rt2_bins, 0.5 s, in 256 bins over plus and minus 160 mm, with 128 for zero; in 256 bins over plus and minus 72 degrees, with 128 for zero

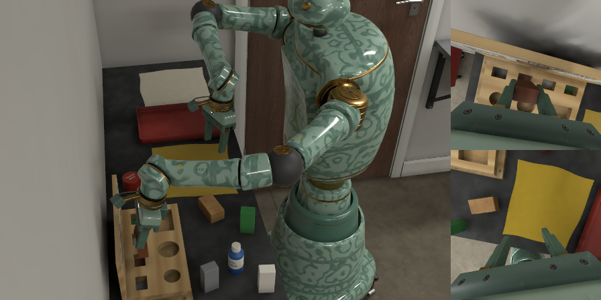R 402 82 980, 14 6 -99, 41 -91 0, 64. L 646 402 956, 29 1 -96, 3 -100 0, 40. Base. Camera 613 1434 2047, -14 -77 -63, -98 17 0

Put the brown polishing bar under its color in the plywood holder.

0 128 128 128 128 128 128 107 134 129 121 128 128 126 177 128 128 128
